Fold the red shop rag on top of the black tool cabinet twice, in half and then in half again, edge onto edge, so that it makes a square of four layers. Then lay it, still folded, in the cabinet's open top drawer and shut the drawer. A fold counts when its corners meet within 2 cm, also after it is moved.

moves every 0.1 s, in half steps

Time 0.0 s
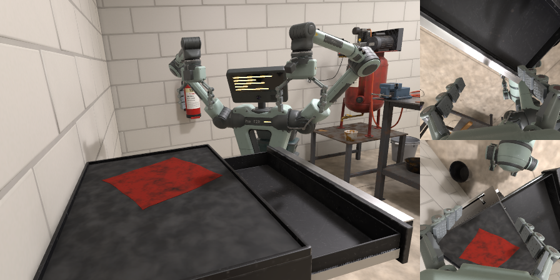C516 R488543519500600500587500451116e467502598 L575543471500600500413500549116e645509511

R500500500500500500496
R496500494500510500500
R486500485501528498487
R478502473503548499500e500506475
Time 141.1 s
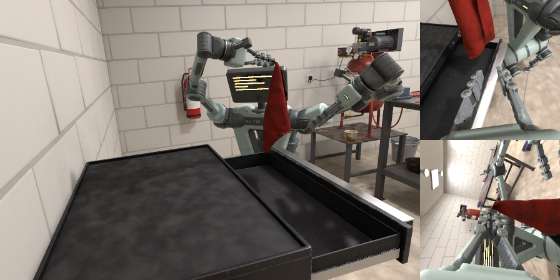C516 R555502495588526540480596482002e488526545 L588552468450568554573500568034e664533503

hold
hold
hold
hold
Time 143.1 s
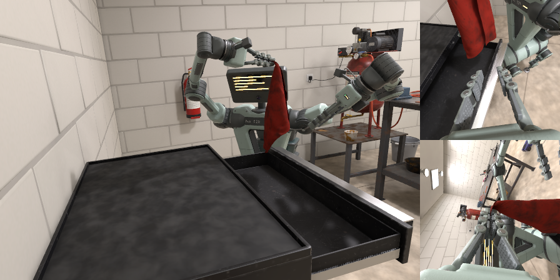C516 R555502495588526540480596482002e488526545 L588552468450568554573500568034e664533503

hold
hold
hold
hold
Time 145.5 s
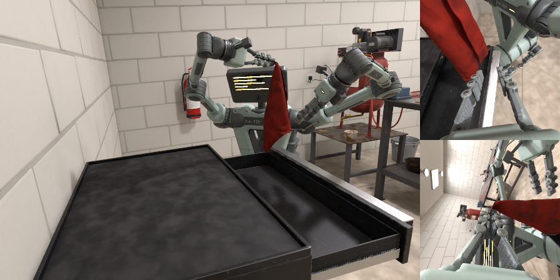C516 R555502495588526540480596482002e488526545 L582550481462572558584500554034e662530503

hold
hold
hold
hold
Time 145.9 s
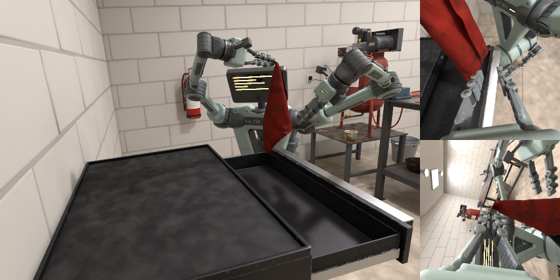C516 R555502495588526540480596482002e488526545 L582550481462572558584500554034e662530503

hold
hold
hold
L495502509
L487504519
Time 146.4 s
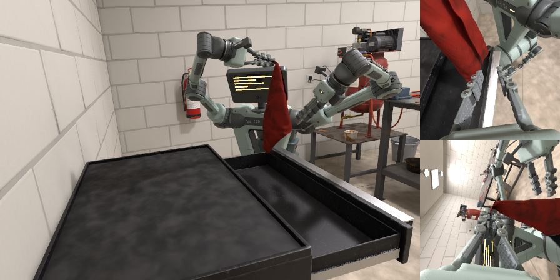C516 R555502495588526540480596482002e488526545 L581550482462572558584500554034e662530504

L484506522e504508499
L486506523e505510498
L486508521e505508498
L486506521
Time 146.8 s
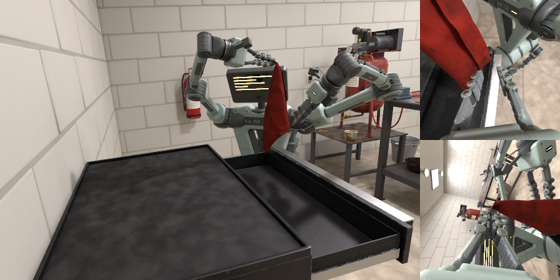C516 R555502495588526540480596482002e488526545 L577552487462572558584500554034e663532503

L488506521
R500500500 L491504518
L494504517
L497504516
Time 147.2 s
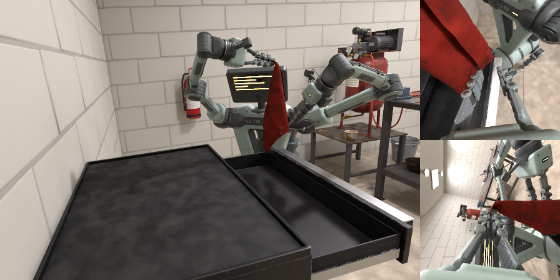C516 R555502495588526540480596482002e488526545 L576553491463572558584500554034e665532504

L499502510
hold
hold
hold
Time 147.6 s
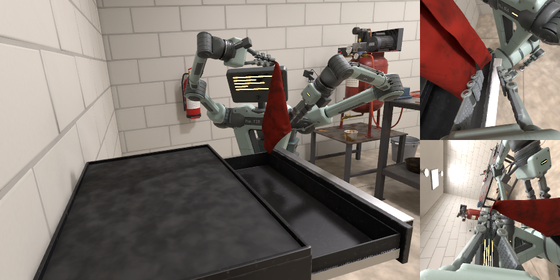C516 R555502495588526540480596482002e488526545 L576553492462572558584500554034e665533504

hold
hold
hold
hold
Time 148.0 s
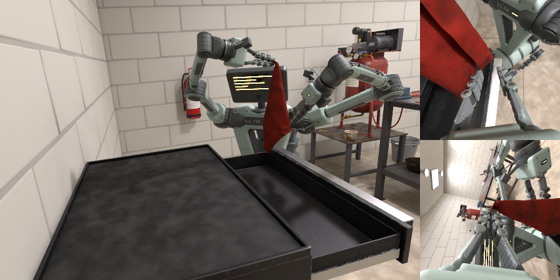C516 R555502495588526540480596482002e488526545 L576553492462572558584500554034e665533504

hold
hold
hold
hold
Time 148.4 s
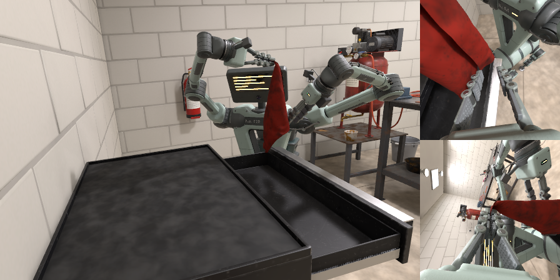C516 R555502495588526540480596482002e488526545 L576553492462572558584500554034e665533504

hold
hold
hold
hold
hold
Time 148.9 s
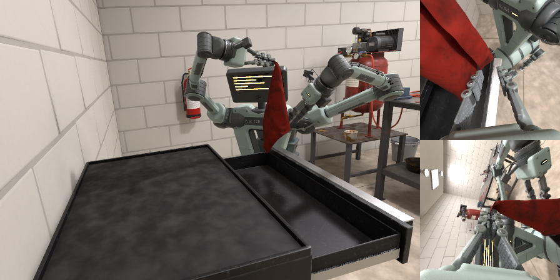C516 R555502495588526540480596482002e488526545 L576553492462572558584500554034e665533504

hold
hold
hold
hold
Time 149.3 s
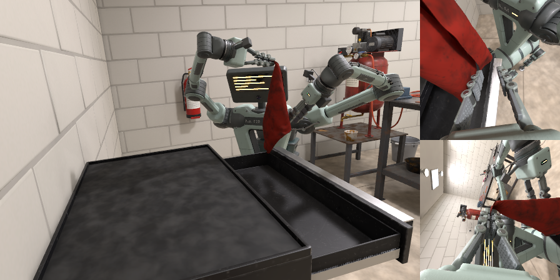C516 R555502495588526540480596482002e488526545 L576553492462572558584500554034e665533504

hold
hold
L495500496
L490500492
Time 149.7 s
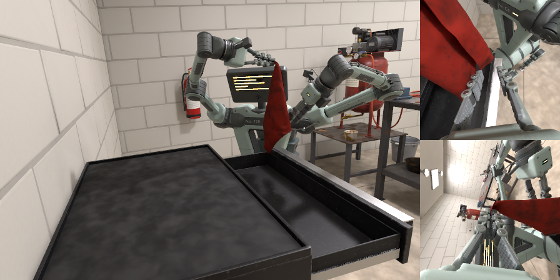C516 R555502495588526540480596482002e488526545 L575553492462572558584500554034e665532504

L489500496e491502490
L489500500
hold
hold
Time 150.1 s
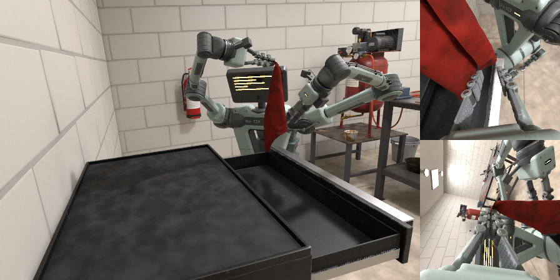C516 R555502495588526540480596482002e488526545 L573553491462572558584500554034e663532503

hold
hold
hold
L499500502
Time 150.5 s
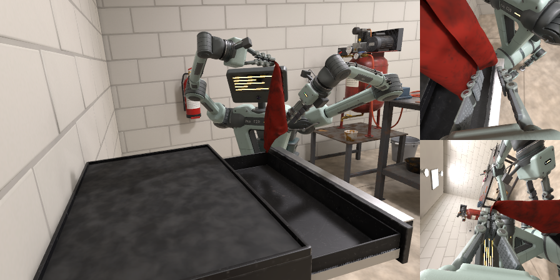C516 R555502495588526540480596482002e488526545 L573553491462572558584500554034e663532503

hold
hold
hold
hold
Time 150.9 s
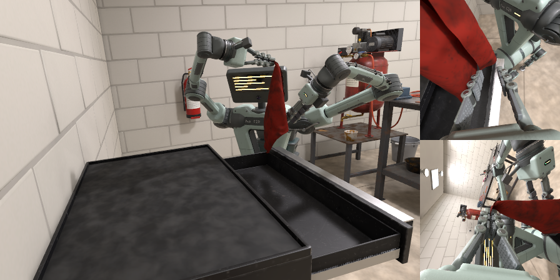C516 R555502495588526540480596482002e488526545 L573553492462572558584500554034e663532503

hold
hold
hold
hold
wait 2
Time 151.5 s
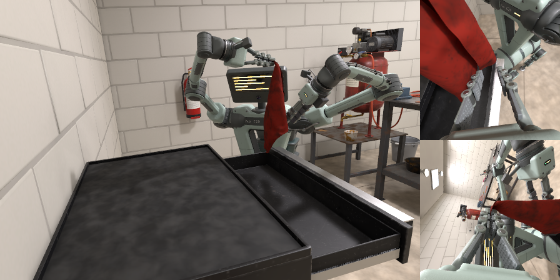C516 R555502495588526540480596482002e488526545 L573553492462572558584500554034e663532503

hold
hold
hold
hold
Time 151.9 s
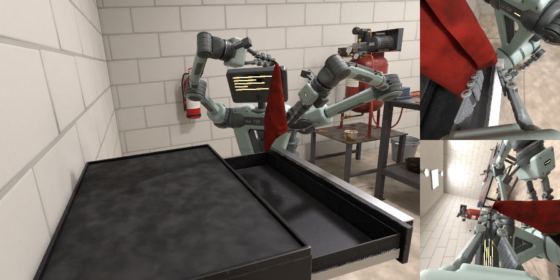C516 R555502495588526540480596482002e488526545 L573553492462572558584500554034e663532503

hold
hold
L498498506
L495496513
L493496514e501506496
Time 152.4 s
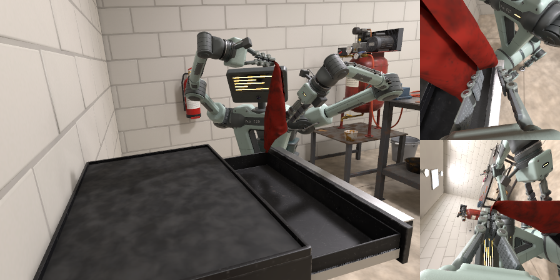C516 R555502495588526540480596482002e488526545 L572553493463572558584500554034e663532503

L493496513e500508494
L497500508
hold
L500500500
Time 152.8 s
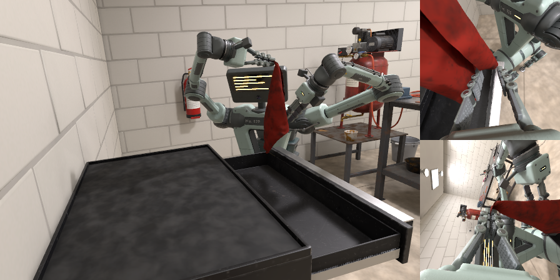C516 R555502495588526540480596482002e487526545 L572552495462572558584500554034e664533503

hold
hold
hold
hold
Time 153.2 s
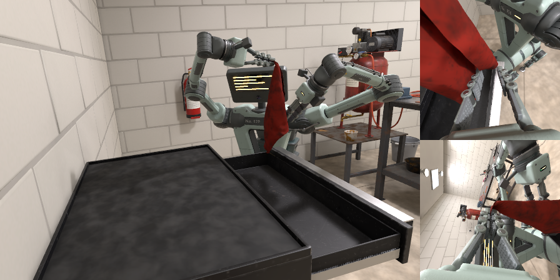C516 R555502495588526540480596482002e487526545 L572552495462572558584500554034e664533503

hold
hold
hold
hold
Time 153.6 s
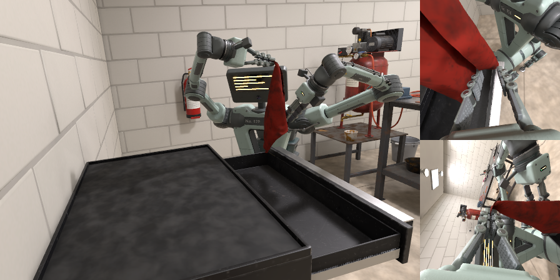C516 R555502495588526540480596482002e487526545 L572552495462572558584500554034e664533502

hold
hold
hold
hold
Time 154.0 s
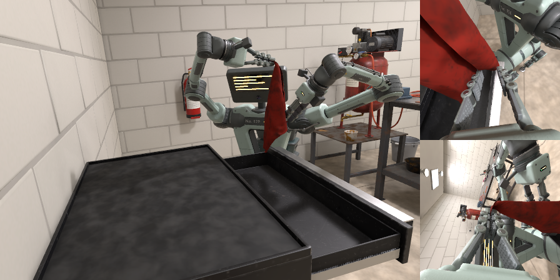C516 R555502495588526540480596482002e487526545 L572552495462572558584500554034e664533502

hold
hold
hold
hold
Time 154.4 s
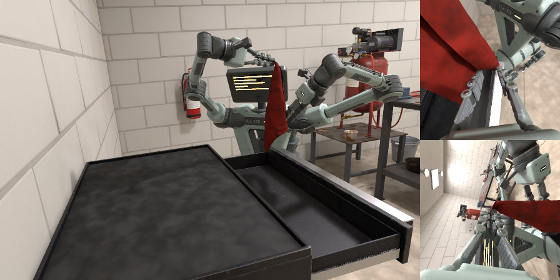C516 R555502495588526540480596482002e487526545 L572552495462572558584500554034e664533503

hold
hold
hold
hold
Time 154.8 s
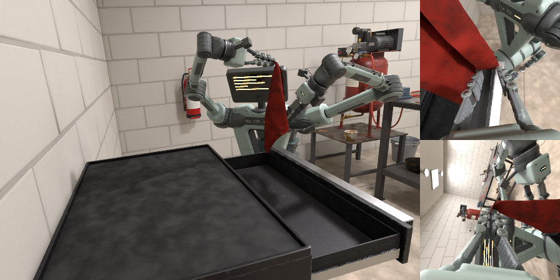C516 R555502495588526540480596482002e487526545 L572552495462572558584500554034e664533503

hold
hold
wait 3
L497506497
L496512492
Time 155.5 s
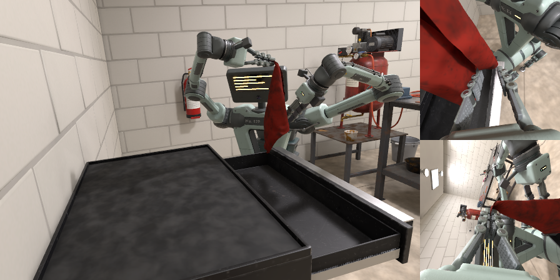C516 R555502495588526540480596482002e487526545 L571553494462572558584500554034e664533502

L495514490
L494512492
L497508497
hold
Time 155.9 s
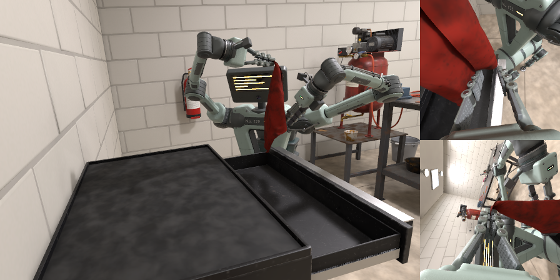C516 R555502495588526540480596482002e487526545 L571555493462572558584500554034e663534501

hold
hold
hold
hold
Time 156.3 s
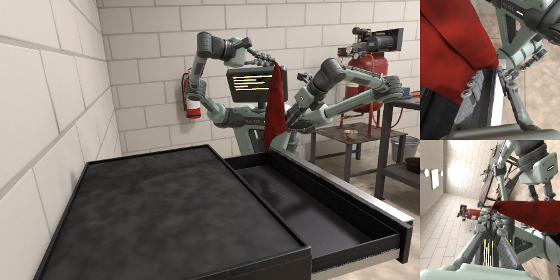C516 R555502495588526540480596482002e487526545 L571555493462572558584500554034e663534502

hold
hold
hold
hold
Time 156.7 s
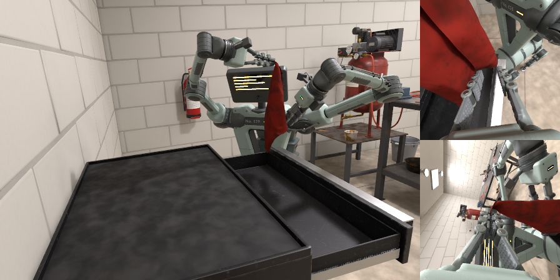C516 R555502495588526540480596482002e487526545 L571555493462572558584500554034e663534502

hold
hold
hold
hold
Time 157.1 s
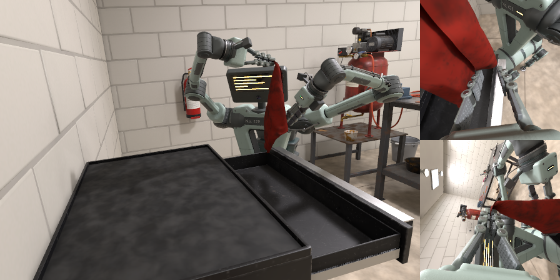C516 R555502495588526540480596482002e487526545 L571555493462572558584500554034e663534502

L514496486
L526492473
R500500500 L533492467
R500500500498498499500 L532490469
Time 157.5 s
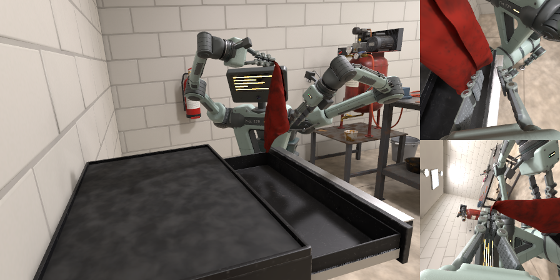C516 R555502495588526540480596482002e487526545 L576554487462572558584500554034e664535502

R500500500494498498500 L526478473
R500500500491496495500 L522466478
R497500501488496492500 L518458485
R500500500486496491500 L515456488
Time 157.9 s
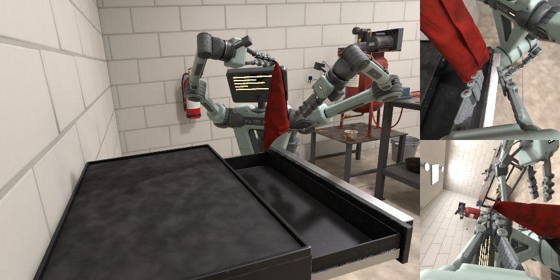C516 R555502495588525540485595474002e487527544 L581546483462572558584500554034e663533502

R500500500486496493500 L514458490
R500500500486496493500 L513464492
R500500500486496491500 L508478494e491498495
R500502500486496491500
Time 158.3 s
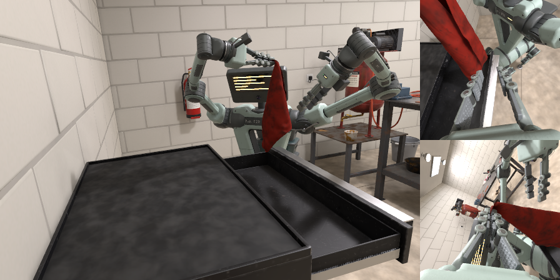C516 R555502496588523541492593463002e487528544 L584539481462572558584500554034e660531502

R501502498486496491500
R500500500490498492500
R500498500495500496500
hold
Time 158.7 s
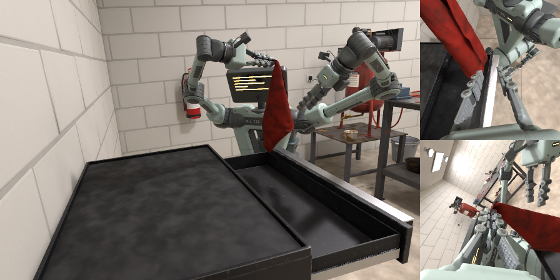C516 R555502495589522540497591458002e486529544 L583540481462572558584500554034e660531501

R500500500
hold
hold
hold
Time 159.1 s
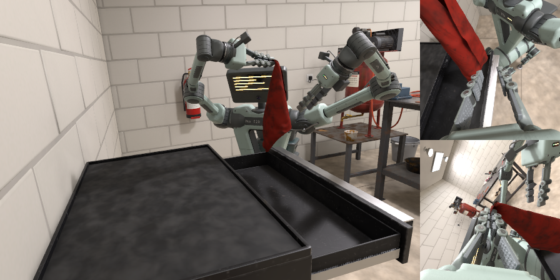C516 R555502495589522540497591458002e486529544 L583540481462572558584500554034e660531501

hold
hold
hold
hold
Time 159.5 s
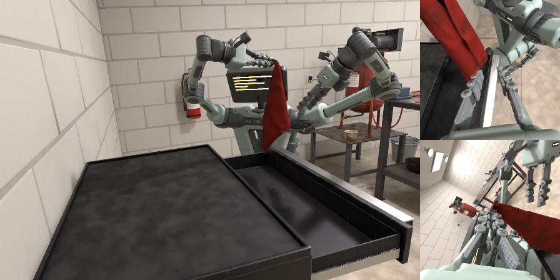C516 R555502495589522540497591458002e486529544 L583540481462572558584500554034e660531501

hold
hold
hold
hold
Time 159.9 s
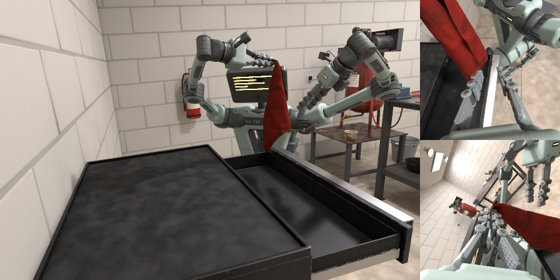C516 R555502495589522540497591458002e486529544 L583540481462572558584500554034e660531501

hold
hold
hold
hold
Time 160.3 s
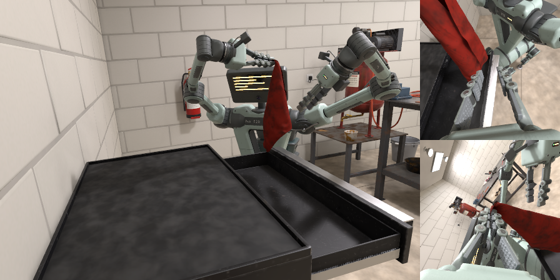C516 R555502495589522540497591458002e486529544 L583540481462572558584500554034e660531501

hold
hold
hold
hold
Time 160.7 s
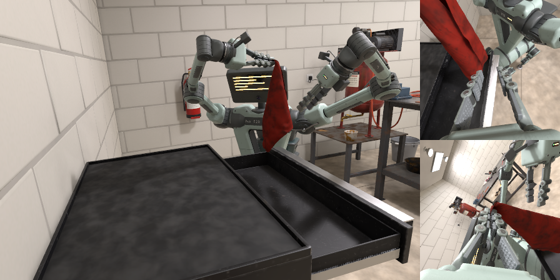C516 R555502495589522540497591458002e486529544 L583540481462572558584500554034e660531501

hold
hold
R500500500505500504500 L498506499
R500500500513502507500e505490504 L496512499
R500500500516504508500 L495516496
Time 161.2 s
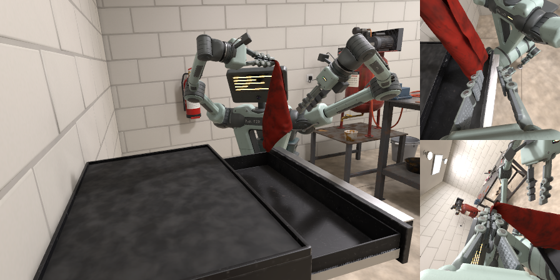C516 R555502495588523541493593464002e486528544 L583541481462572558584500554034e660531501

R500500500518506509500 L495516496
R500500500520506509500 L496518494
R500500500521506512500 L496520494
R500500500521506512500 L495520496
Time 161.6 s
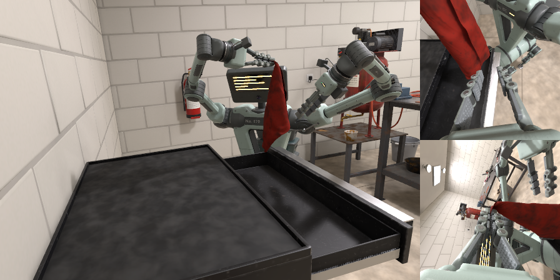C516 R555502495588524540484596479002e486527545 L582545480462572558584500554034e661532500

R500500500522506510500 L495520496
R500500500522506510500 L495518496
R500498500520506509500 L497516497
R500498500518504509500 L497516497
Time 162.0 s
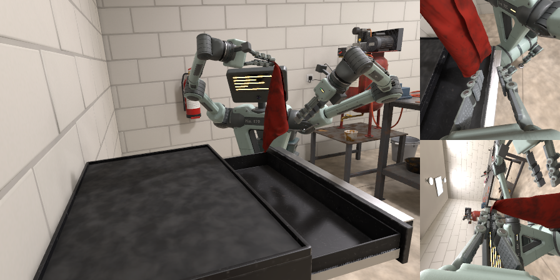C516 R555502496589524540476597495002e486526545 L581549479462572558584500554034e661534500

R500500500514504507500 L497514497
R501502498509502505500 L499508497
hold
R500500500
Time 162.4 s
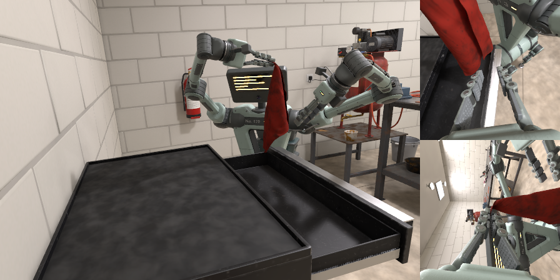C516 R555502495588524540473596501002e487526545 L581551479462572558584500554034e661534500

hold
hold
hold
hold
